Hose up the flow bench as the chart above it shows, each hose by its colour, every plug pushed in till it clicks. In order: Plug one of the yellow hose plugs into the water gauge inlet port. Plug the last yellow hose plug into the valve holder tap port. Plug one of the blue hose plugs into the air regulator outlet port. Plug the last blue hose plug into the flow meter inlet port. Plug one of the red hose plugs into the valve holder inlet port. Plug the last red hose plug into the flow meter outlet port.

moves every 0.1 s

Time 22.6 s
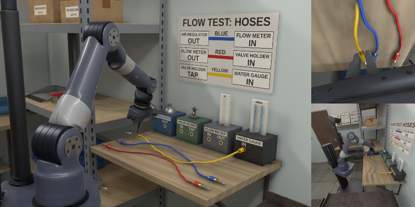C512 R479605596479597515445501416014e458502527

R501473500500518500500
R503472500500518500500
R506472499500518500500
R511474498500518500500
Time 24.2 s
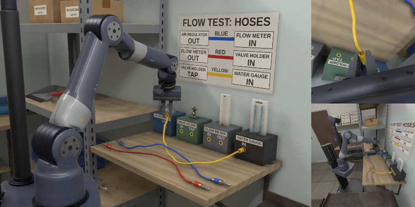C512 R515584591503596527401500512014e461498515

R527504495500518500500
R525510496500518500500
R522515497500518499500
R517520498500518499500
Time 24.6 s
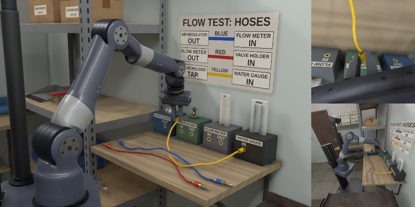C512 R526590590511596525408500539014e466501517

R512523500501518500500
R507525500501517500500
R505525500500517499500
R503523500500516499500
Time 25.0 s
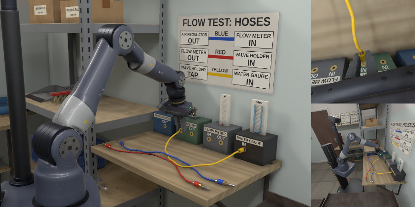C512 R529601591517596522421500562014e469505522

R502521500500515500500
R502515500500511500500
R501510500500507500500
hold
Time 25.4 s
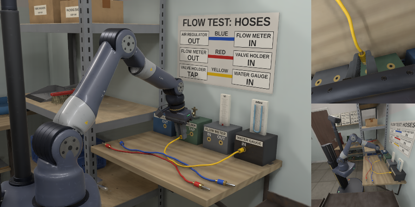C512 R530607592520596519431500573014e471508525

R499500499500501500500
hold
hold
R500499498
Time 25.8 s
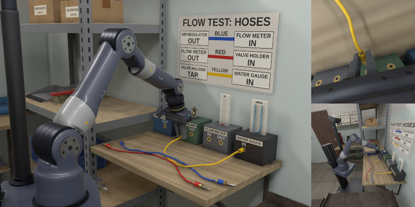C512 R530607592520596519432500573014e471508525

hold
hold
R500499500
R501499501501501500500
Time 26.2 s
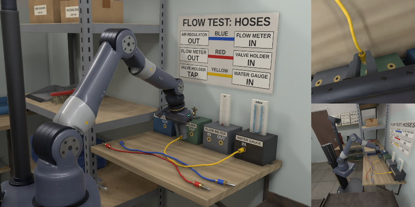C512 R530607592520596519432500573014e471508525

R503498501
R504498502
R503499502
R503499502
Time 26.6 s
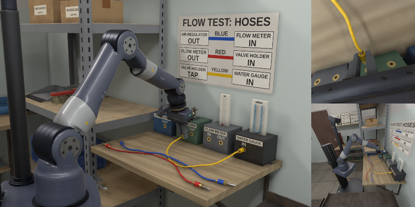C512 R532607593520596520432499574014e472509526

R503499502
R504499503
R504499503
R503499502
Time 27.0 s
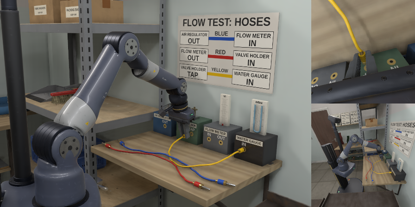C512 R533607595520596520432499573014e473510527

R503499502
R504499503500500499500
R504499503
R505499504
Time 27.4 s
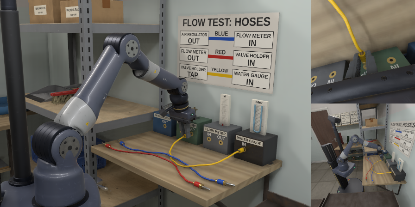C512 R535607596520596519432500573014e474511528

R505499504
R505499503
R506499504
R507499505
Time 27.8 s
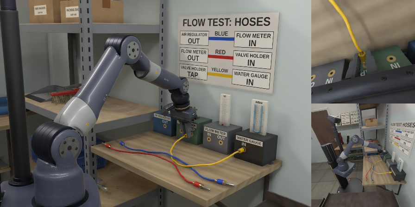C512 R535607597520596518432500573014e475513529

R508499506
R509499508
R508499506
R507499505
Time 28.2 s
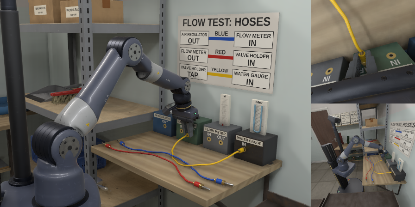C512 R537607598520596519432500573014e476514530

R506499504
R504499503
R503499502
R501499500
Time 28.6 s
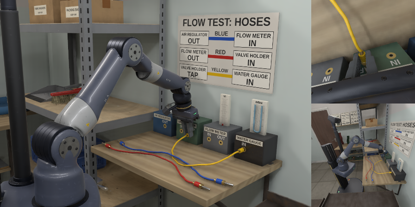C512 R537607598520596519432500573014e476514530

R499499498
hold
hold
R499499498500500500519
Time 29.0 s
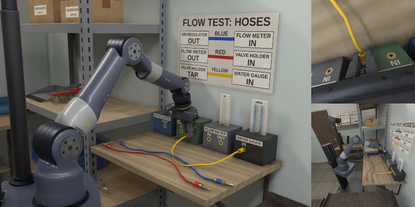C512 R537607598521596519432500573014e475514530

hold
hold
hold
hold
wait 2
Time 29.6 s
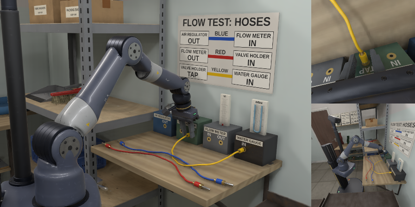C512 R537607598521596519432500573033e475513530

hold
R496489497
R491480495500499500500
R482476493500493500500
R474479493500486500500
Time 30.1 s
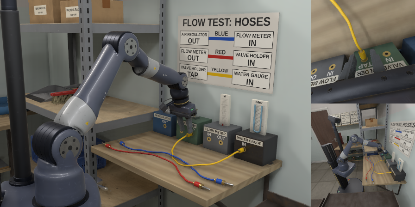C512 R533601597520596520429500570033e472509526

R468484494500483500500
R464491494500483501500
R463496495500483501500
R462499495500482500500
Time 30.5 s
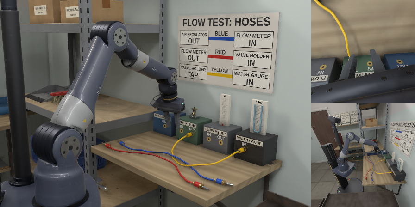C512 R518596594514596525413500550033e464502521

R462501496499482500500
R462501496500483500500
R463501495500483501500
R463500495500483501500
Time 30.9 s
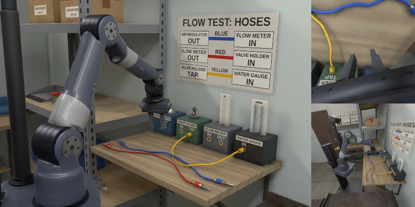C512 R502597593507596527403500525033e457497517

R463500496500483500500
R462501495500482500500
R463501495499483501500
R463502496499483501500
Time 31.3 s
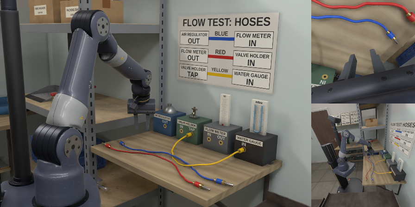C512 R485598591500596527400500499033e451494514

R464505497500483500500
R466509497500483500500
R471514499500484500500
R478517501500486501500
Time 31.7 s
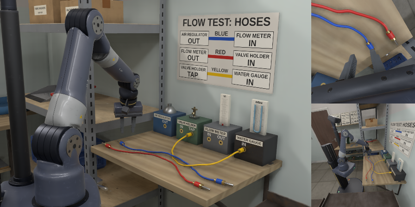C512 R470602591494596526404501473033e447494515

R487516502500490501500
R494512502500493500500
R498506500
hold
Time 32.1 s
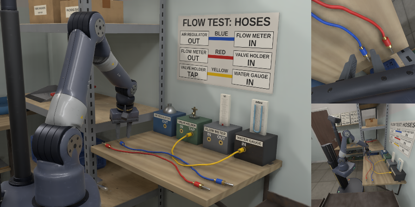C512 R467608592491596525407501463033e448495518

hold
hold
R500504502500496500500
R499510504500493500500
R498515506500491501500
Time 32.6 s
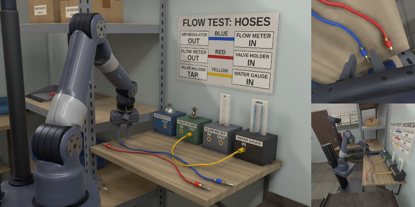C512 R467610593489596524409501458033e449497521

R497517506500491501500
R498514504500494500500
R499509501
R499504500
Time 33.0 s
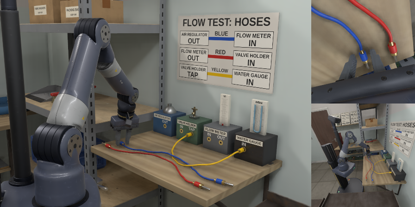C512 R466616595487597523414500450033e451500526

hold
hold
hold
R500499499501500500466
hold
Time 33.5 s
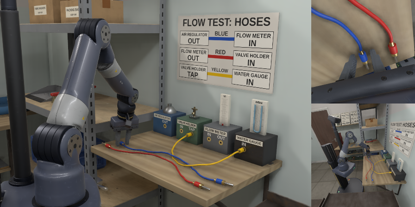C512 R466617595487596523414500450031e451500526

hold
hold
hold
hold
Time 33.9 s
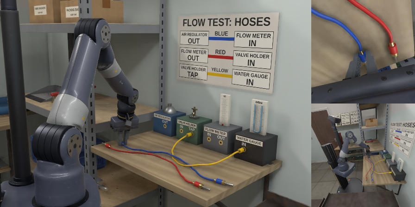C512 R466617595487596523414500450014e451500526

R500495499500501500500
R502487500500502500500
R504481503500507500500
R508480505499514500500
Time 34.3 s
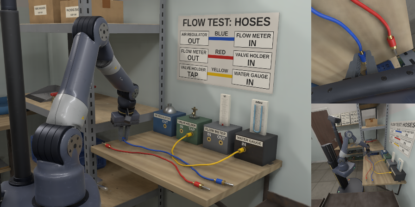C512 R467611596489596524410500457014e450499524

R511482507499517500500
R514486510500518500500
R517491512500519500500
R519494513500519500500
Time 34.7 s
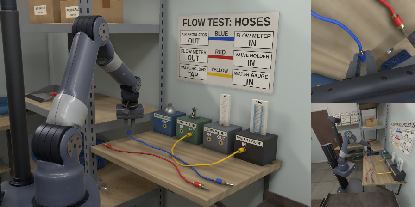C512 R474605601495597526401499484014e450498523

R519498513500519499500
R519500513500519499500
R518500513501518500500
R519500512501518500500
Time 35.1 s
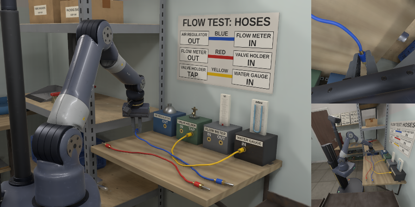C512 R482605607503596526401499512014e452501527

R519501512500519500500
R519501513500519499500
R519501513500519499500
R518501513500519500500
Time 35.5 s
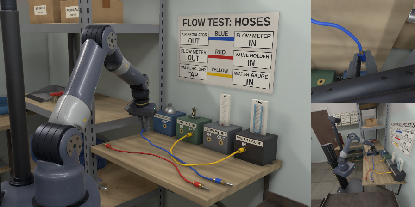C512 R490606613510597524409500541014e455505532

R518501512500518500500
R519501512500519499500
R518501511501518499500
R516500511501516500500
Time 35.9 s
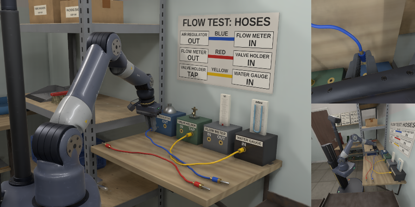C512 R498607619516596520423499564014e458511538

R513500508500513500500
R509500505500510499500
R505500503500506499500
R501499501500502500500
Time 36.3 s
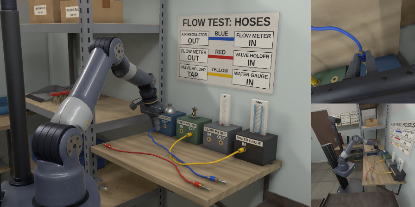C512 R502607622519596518432500573014e459514541

hold
hold
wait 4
R501499500
R502498501501500500500
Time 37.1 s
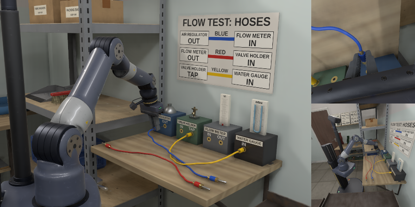C512 R502607622519596518432500573014e459515541

R502498502
R503499503
R504500503
R504499502
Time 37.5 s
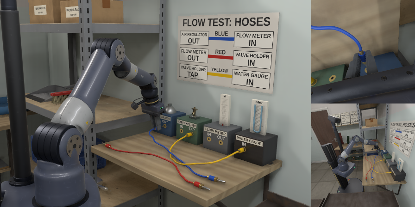C512 R503607623519596519432499573014e460516542

R503499502
R503499502
R503499503
R504499503
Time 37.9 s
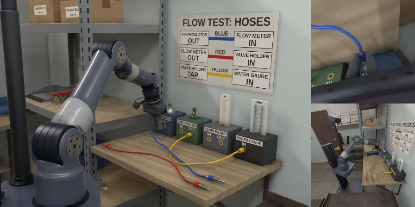C512 R505607625519596519432499573014e461517543

R504499502
R504499503
R505499504
R505500504
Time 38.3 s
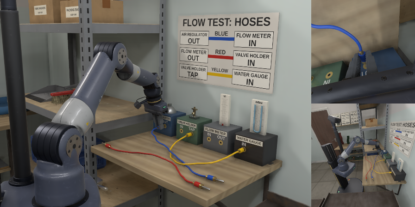C512 R506607626519596518432499573014e462519544

R504499503
R505499504
R506500505
R507500506
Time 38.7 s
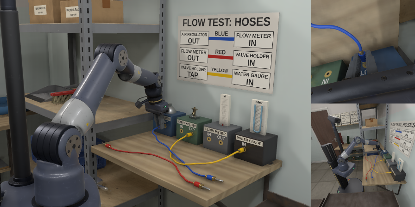C512 R507607627518597518432499573014e463521545

R508500507
R508500507
R507500505
R506500505
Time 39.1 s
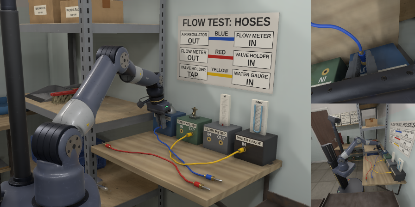C512 R509607629518597518432499573014e464523546

hold
R504500503
R502500501
R500500500
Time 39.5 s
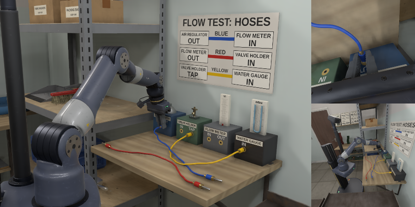C512 R509607629518597518432499573014e464522546

R499500499
hold
R500499498
hold
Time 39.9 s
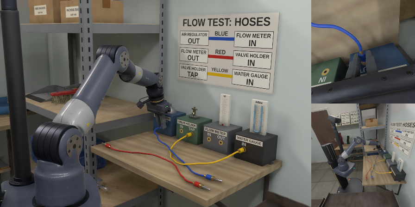C512 R509607629519596519432499573014e464522546

hold
R500499499500500500519
hold
R499499499
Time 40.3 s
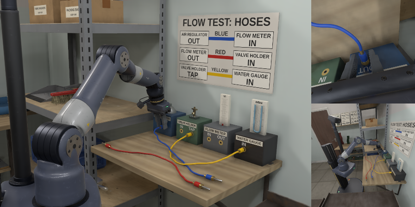C512 R509607629519596519432499573033e464522546

hold
hold
hold
R498489495
R498479489500501500500
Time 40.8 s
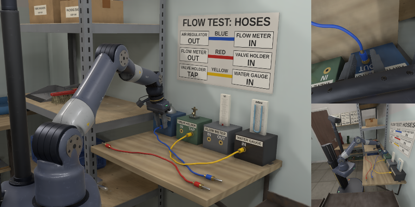C512 R509604627519596519432499573033e463520545

R501474476500507500500
R505476463500514500500
R510484455500516500500
R513494452500516500500
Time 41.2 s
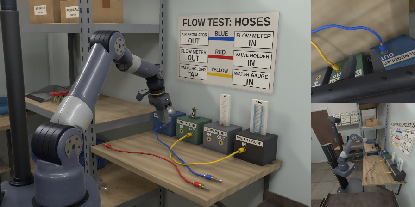C512 R512596611522596515448499585033e461510535

R515499450499517500500
R515500450499517500500
R515500450500517500500
R515500450500516500500
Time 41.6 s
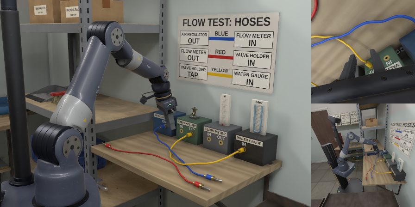C512 R519597590525596509471499596033e461502524

R515500451499516500500
R515501450499517500500
R515500450500517500500
R515500450500517500500
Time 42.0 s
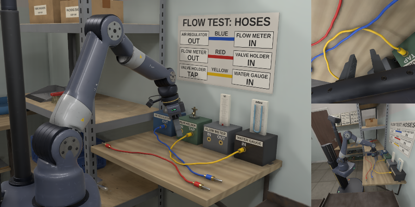C512 R526597568526596502496499600033e462498514

R514500450499516500500
R514501450499516500500
R515501450500517500500
R515500451500517500500
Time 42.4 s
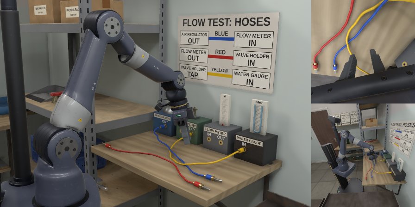C512 R533598546525597496522499598033e463495506

R514500451500516500500
R514501451499516500500
R514503452499517500500
R514505453500516500500
